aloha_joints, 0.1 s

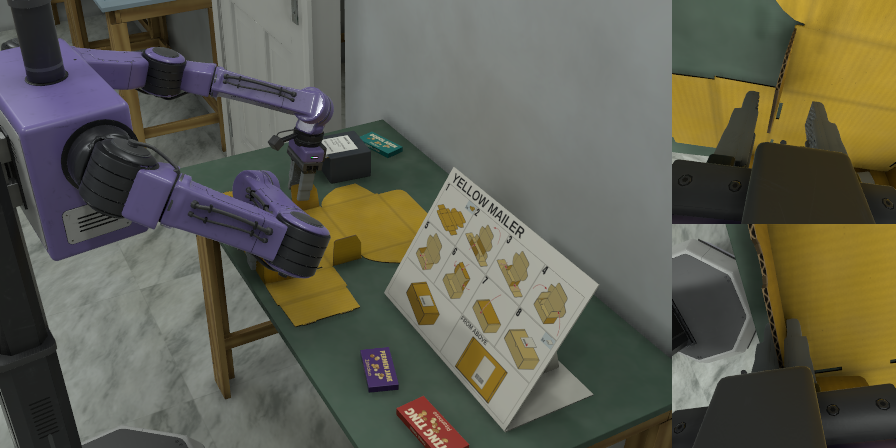R joints 60 32 84 106 -99 -76 18, 389 -18 28, 4 22 -97, 99 -14 0, 7. L joints 73 12 87 44 -61 -101 56, 585 129 64, -20 3 -98, -14 -99 0, 45. Torso joints 787. Base. Camera -231 -1333 1091, 44 70 -56, 84 -54 -1
[1.271, 0.207, 1.518, 0.769, -1.056, -1.771, 0.984, 0.48, 1.044, 0.561, 1.473, 1.850, -1.733, -1.328, 0.313, 0.07, 0.787, 0.000, 0.000, 0.000]

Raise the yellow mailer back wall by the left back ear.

[1.271, 0.203, 1.518, 0.762, -1.055, -1.773, 0.981, 0.48, 1.035, 0.558, 1.471, 1.836, -1.740, -1.312, 0.294, 0.00, 0.787, 0.000, 0.000, 0.000]
